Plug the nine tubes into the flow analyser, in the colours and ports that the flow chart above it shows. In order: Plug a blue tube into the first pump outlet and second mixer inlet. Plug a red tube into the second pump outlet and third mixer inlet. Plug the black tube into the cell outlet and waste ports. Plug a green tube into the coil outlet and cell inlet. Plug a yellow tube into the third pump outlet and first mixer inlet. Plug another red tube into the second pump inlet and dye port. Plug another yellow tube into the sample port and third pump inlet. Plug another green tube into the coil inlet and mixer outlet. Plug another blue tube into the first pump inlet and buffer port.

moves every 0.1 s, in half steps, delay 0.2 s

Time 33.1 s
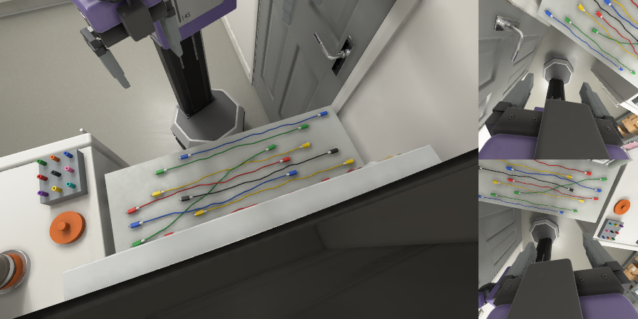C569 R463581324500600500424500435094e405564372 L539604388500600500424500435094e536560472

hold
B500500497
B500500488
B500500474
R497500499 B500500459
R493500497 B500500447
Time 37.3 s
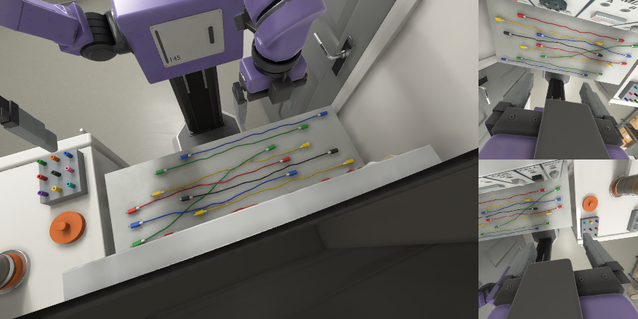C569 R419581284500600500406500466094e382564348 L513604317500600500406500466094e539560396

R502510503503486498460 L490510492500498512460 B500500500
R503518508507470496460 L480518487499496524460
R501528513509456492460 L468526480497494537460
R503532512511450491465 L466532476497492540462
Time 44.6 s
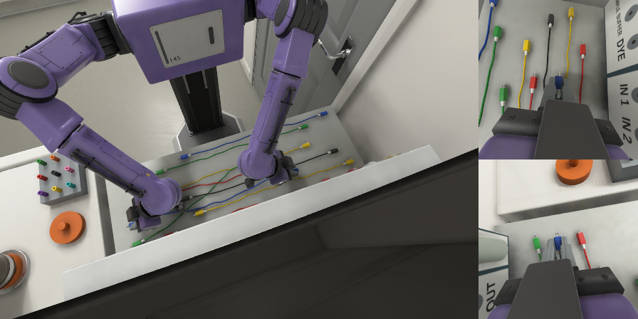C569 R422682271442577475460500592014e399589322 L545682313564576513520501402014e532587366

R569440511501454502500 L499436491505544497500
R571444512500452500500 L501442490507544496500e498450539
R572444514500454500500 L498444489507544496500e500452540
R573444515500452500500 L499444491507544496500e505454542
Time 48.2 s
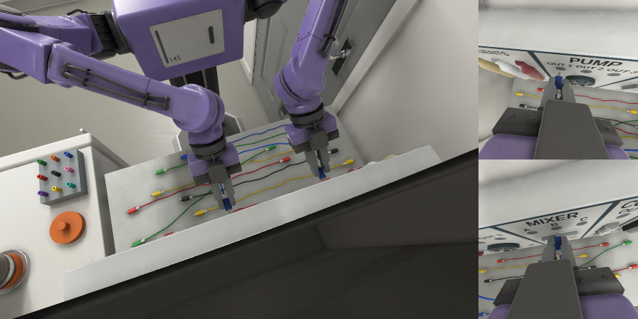C569 R493633276521577439405500468014e403574332 L548633294535575444407520468014e553565401

hold
hold
L500498496
L499496491503502501500
L502496485
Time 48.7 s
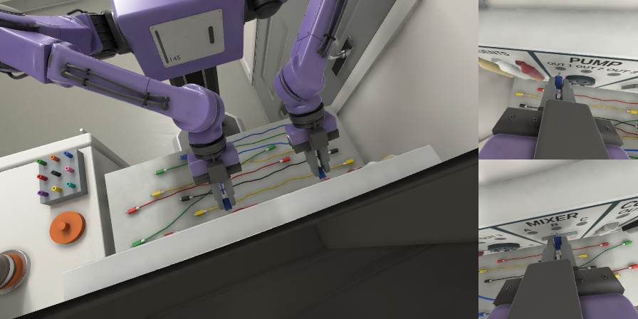C569 R493633275521577439405500468014e403574332 L548633294535575444407520468014e553565401

L504498481500502500500
L510502475497502499500
L511504469494502499500
L515504460493502497500
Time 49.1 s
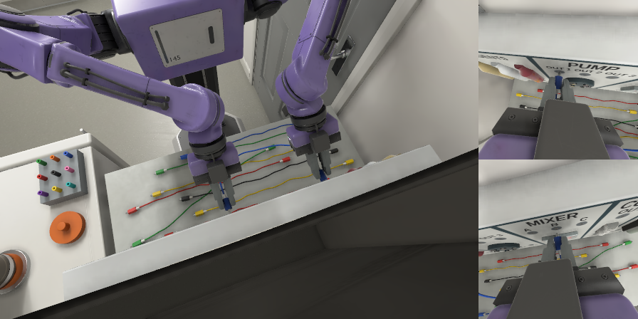C569 R493633276521577439405500468014e403574332 L548632292535576445407520469014e553566399

L518504453493502497500
L517504456
hold
hold
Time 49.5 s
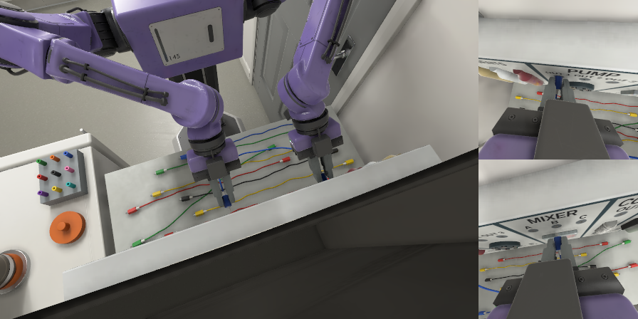C569 R493632277521576439405500468014e403574332 L549632290535575444407520470015e553568396

hold
hold
hold
hold
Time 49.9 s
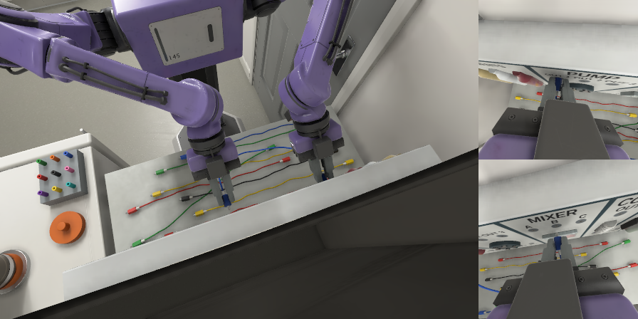C569 R493632277521576439405500468014e403574332 L549632289535575444407520469015e553568396

L508502483496502498500
L501500494497502499500
L500500500500502500500
L497500502
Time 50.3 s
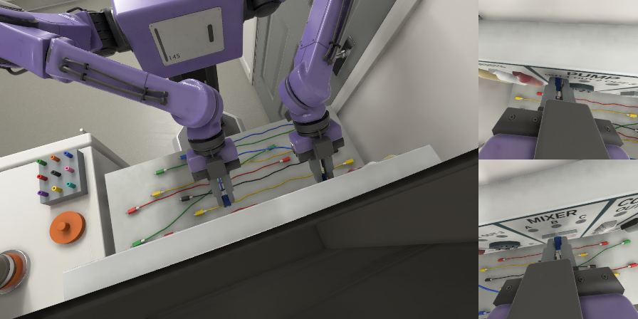C569 R493632276521577439405500468014e403574332 L549632289535575444407520470015e553567396

L497500502
L497500502500500500511
R501498497
R500496493503498501500 L497498502501500502500
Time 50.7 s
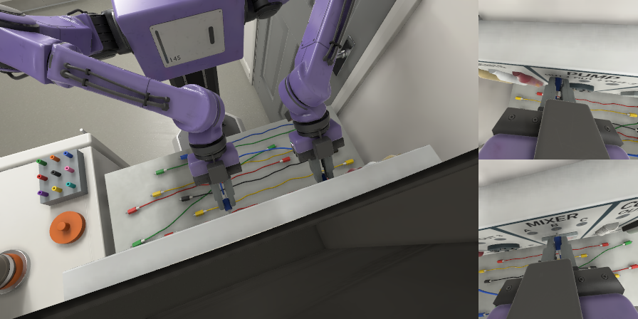C569 R493633275520577439405500468014e403574332 L549632289534575444407520470015e554567397

R503498486
R505500482500500500500
R507502474497500499500
R508504467494500499500 L499498503
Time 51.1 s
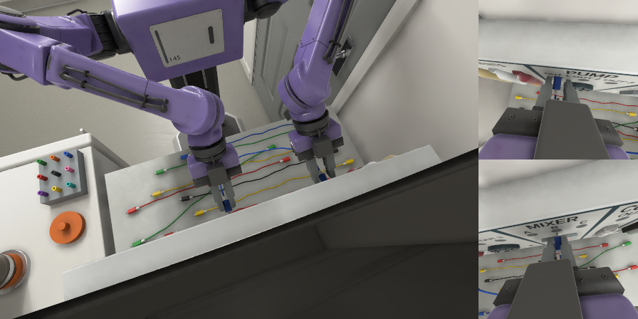C569 R494633274521578440405500468014e404575332 L549632290534576444407520470026e554567398

R509504459494500499500 L494488513
R511506450493500497500 L488480522
R511506450 L483472530
L484472527
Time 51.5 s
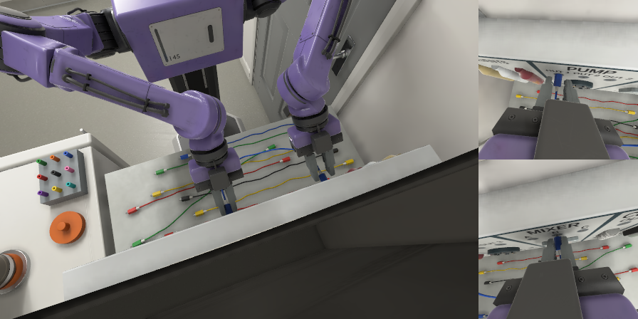C569 R494633272521577440405500468014e406576331 L547629293534575444407520470026e554566399

L489482516
L497494502
hold
hold
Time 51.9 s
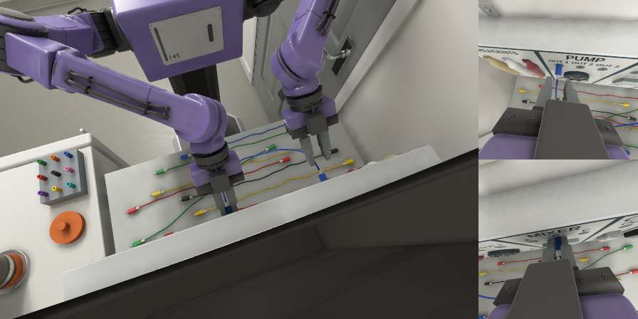C569 R495633271521577440405500467014e406577330 L544625299534575444407520470026e554563405

hold
hold
R505502478494500499500
R502500492499500498500
R500498500500500500500
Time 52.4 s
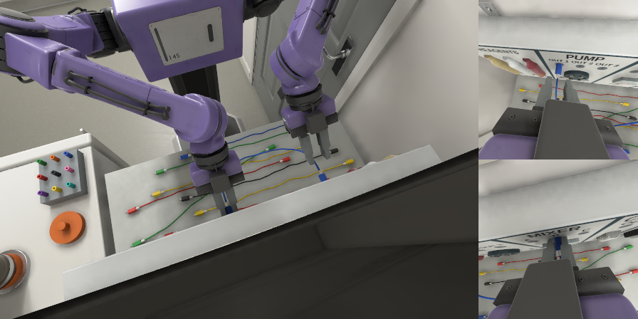C569 R495633271521577440405500467014e406577330 L544625299534575444407520470026e554563404

R499498503
R499498503500500500500
R499498503500500500511
hold
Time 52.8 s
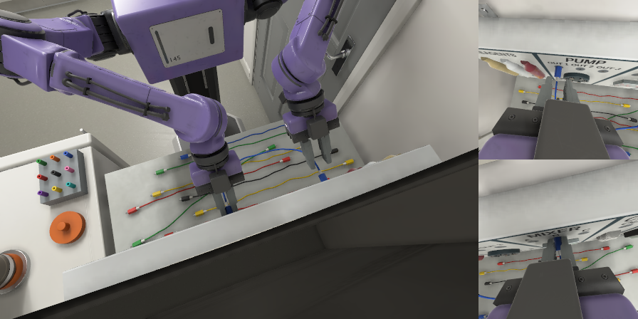C569 R495633271521578440405500467014e405576331 L545626297534576444407520470026e554563404

hold
hold
hold
hold
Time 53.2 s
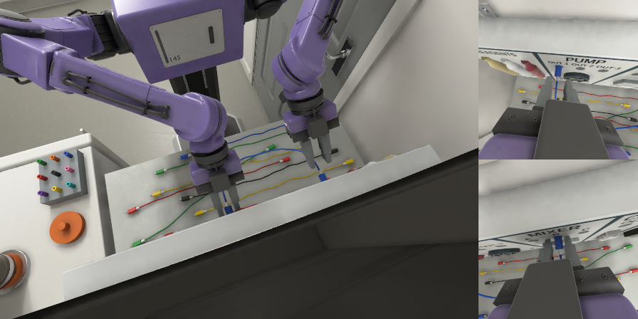C569 R495633271521578440405501467025e405576331 L545626297534576444407520470026e554563404

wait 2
R499496503
R495478515 L499498503
R489462528500502500500 L499500506500498500500
R475462539500512500500 L497502525498488501500e485486514
R459480544500522500500 L496510550496478500500
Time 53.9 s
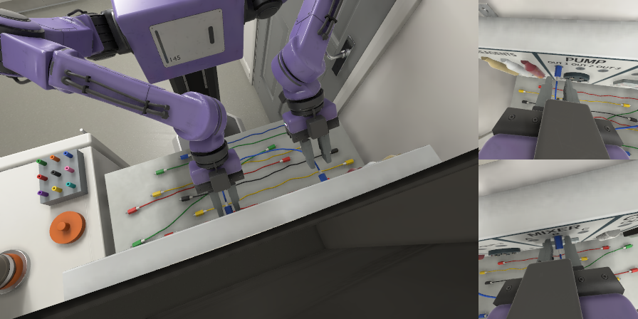C569 R494631272521578440405500467025e404574332 L545626297534576444407520470026e554563405

R440508540500532500500 L498524575496466500500
R426530533500538500497 L500544590494458502497e489484531
R418548521501544502500 L503562595495454503500e508498516
R415556511501546502500 L502574593495452503500e509504504
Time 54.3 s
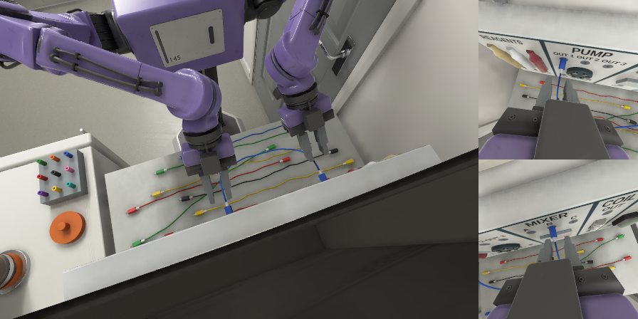C569 R487628279513577438402501480025e400570336 L544628306541575448411518457025e550560409

R414562507501546502500 L501584584495454503500
R414562507500544500500 L499592577497454502500
R411562509500544500500 L493596568497454502500
R410562507501544502500 L491598560495452503500
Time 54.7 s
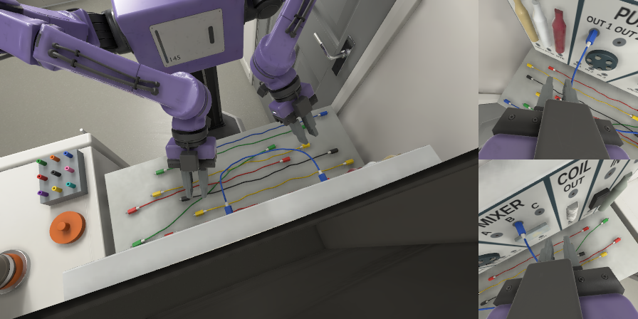C569 R473638282497578437400501506022e397569338 L545641321552574458426515434023e550560409

R412562506499546503500 L491600550495452503500
R412562506499546503500 L492600543495452503500
R412562506499546503500 L492598533495454503500
R412564506500544500500 L490592525495454503500
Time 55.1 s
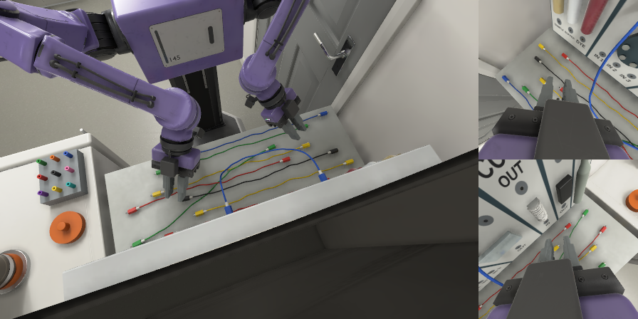C569 R457648283480577440405500532022e396570337 L543657331561574472447512416023e546563397

R411564504500546500500 L489582516493454504500
R413564505500546500500 L489572509495454503500
R416562506501546502500 L493558500494454502500
R419560506501544502500 L494546490495454503500
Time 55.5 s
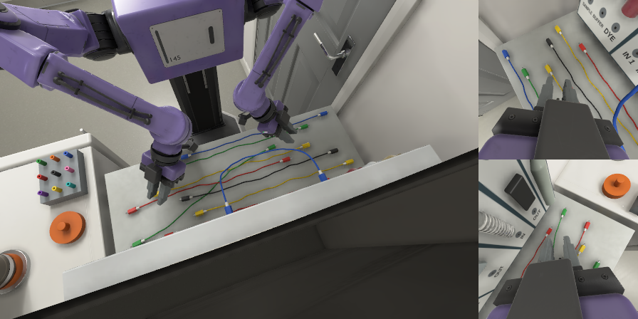C569 R442659283464577447417500556022e394573334 L542673336566574487472508404023e542571383

R422558504500542500500 L494530480493454504500
R424558503500542500500 L493518474493454504500
R430560502500542500500 L494508468494454502500
R437562497499542503500 L496508464494456502500
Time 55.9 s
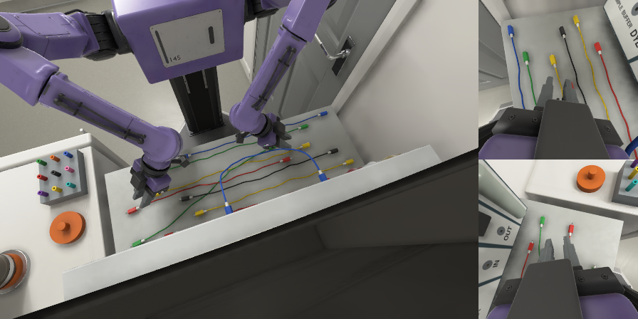C569 R428670284452577458434500576022e392577331 L541681334566575503499504400023e541578375

R451564493499538503500 L500514462495458503500
R466560488498534501500 L503522463495464503500
R482542490500522500500 L503518475497476502500
L503510486
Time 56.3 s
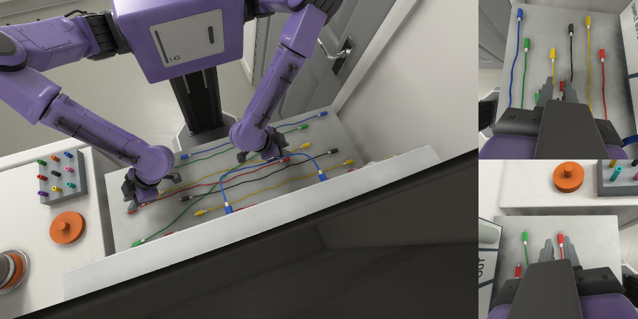C569 R418680283442576471455500589022e393584326 L540682328562576518526501403023e539585370

hold
hold
hold
L500500500
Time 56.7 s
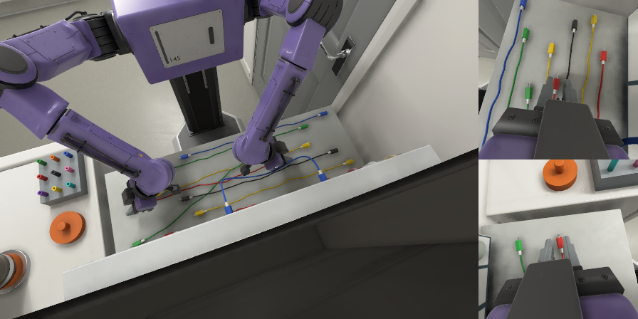C569 R416684282441577475461500592022e393586324 L540684325561577522533500406023e539587368

hold
R499510498500498500500 L500510500
R496526498499494498500 L500526500
R495540496499492498500 L500540500
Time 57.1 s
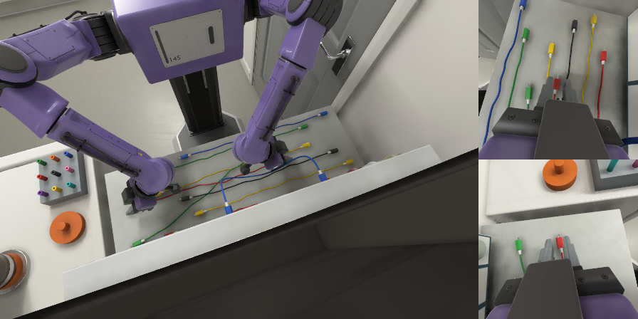C569 R416684282441577475461500592022e393586324 L540684325561577521533500406023e539587368

R495544496 L500542500
R498534497 L499532498
R500522500 L498522501
hold
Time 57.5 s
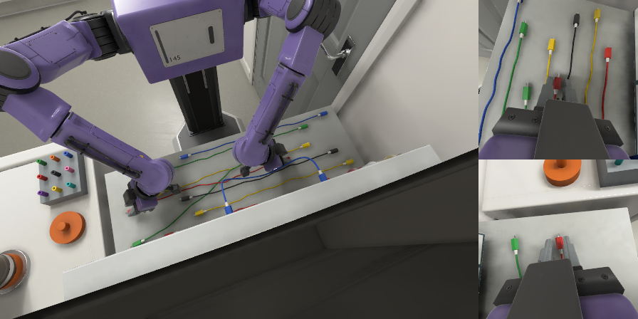C569 R416691282442577473458500591022e394590322 L540690325561577521533500406023e539592366

R501504502
hold
R500502500500500500487 L502500499500500500487
hold
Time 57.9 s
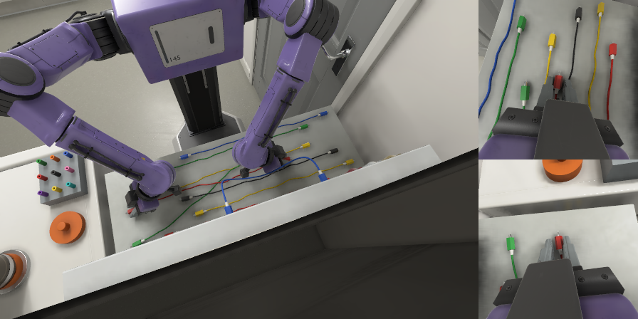C569 R416692282442577473458500591022e394591322 L540692325561577521533500406023e538593366

hold
hold
R502498499500500500494 L500498500500500500494
R503478501500496500500 L499478503500506500500
R506454506500490500500 L500458507502512499500
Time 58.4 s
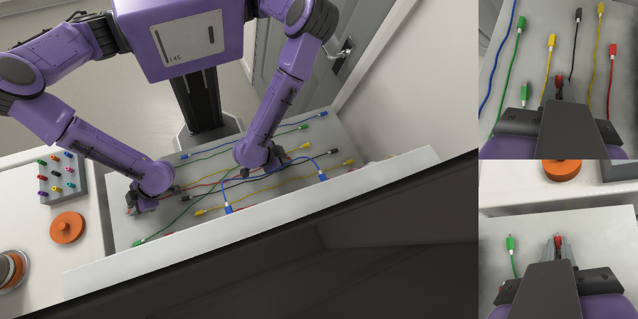C569 R416692282442577473458500591014e394591322 L540692325561577521533500406015e539593366

R516436525500478500500 L499448524503524498500
R526434545500470500500 L498452542503532498500
R538444561500462500500 L495464555505540497500
R548454564500460500500 L494472558505544497500
